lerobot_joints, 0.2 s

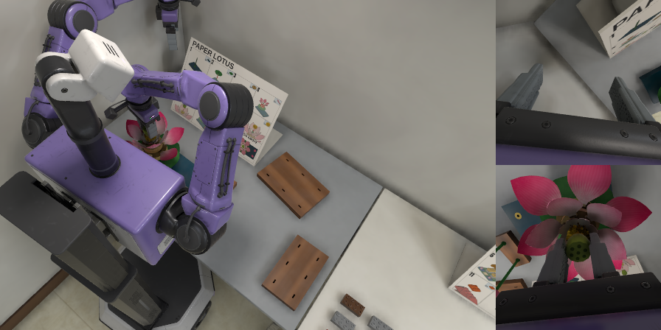R joints 145 -4 71 107 -17 -73 121, 277 110 206, 0 0 -100, 23 97 0, 32. L joints 136 11 12 60 11 -94 159, 620 276 258, -1 0 -100, -80 -59 0, 94. Torso joints 646. Base. Camera -150 -451 1085, 48 23 -85, 53 -85 7
{"right_j1.pos": 144.8, "right_j2.pos": -4.4, "right_j3.pos": 71.4, "right_j4.pos": 106.8, "right_j5.pos": -16.6, "right_j6.pos": -72.7, "right_j7.pos": 121.1, "right_grip.pos": 34, "left_j1.pos": 136.3, "left_j2.pos": 11.0, "left_j3.pos": 12.0, "left_j4.pos": 60.2, "left_j5.pos": 11.5, "left_j6.pos": -93.6, "left_j7.pos": 159.3, "left_grip.pos": 100, "t1.pos": 646.4, "forward.pos": 0.0, "left.pos": 0.0, "turn_left.pos": 0.0}

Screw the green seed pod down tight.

{"right_j1.pos": 144.8, "right_j2.pos": -4.3, "right_j3.pos": 71.4, "right_j4.pos": 107.0, "right_j5.pos": -16.6, "right_j6.pos": -72.7, "right_j7.pos": 121.1, "right_grip.pos": 50, "left_j1.pos": 136.4, "left_j2.pos": 11.0, "left_j3.pos": 12.0, "left_j4.pos": 60.3, "left_j5.pos": 11.4, "left_j6.pos": -93.5, "left_j7.pos": 159.3, "left_grip.pos": 100, "t1.pos": 646.4, "forward.pos": 0.0, "left.pos": 0.0, "turn_left.pos": 0.0}
